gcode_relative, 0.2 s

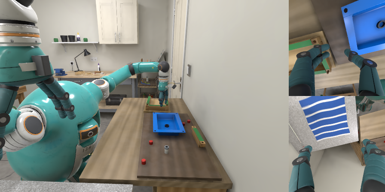R 300 -366 310, 0 0 -100, 0 100 0, 126, tips 0 -75 146, 12 74 147, -12 74 147. L 433 394 103, 1 2 -100, -16 -99 -3, 38, tips 0 28 146, 12 -27 146, -12 -27 147. Base. Camera 557 -568 454, -24 92 -30, 97 25 0

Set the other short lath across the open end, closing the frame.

T2 G91 G1 X25.0 Y-29.5 Z0.3 A-0.2 B0.2 C-8.0 S37.5
